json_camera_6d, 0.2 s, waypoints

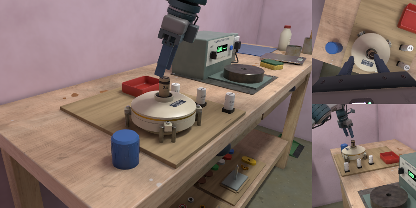R 19 -86 610, -29 84 45, 28 -38 88, 55. Camera 334, 2 -92 -39
{"arm": {"position": [0.019, -0.086, 0.610], "rotation": [-0.916, -0.380, 0.131, 0.283, -0.379, 0.881], "gripper": 0.055}}

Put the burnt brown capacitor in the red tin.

{"arm": {"position": [0.034, -0.096, 0.633], "rotation": [-0.872, -0.454, 0.184, 0.366, -0.354, 0.861], "gripper": 0.055}}
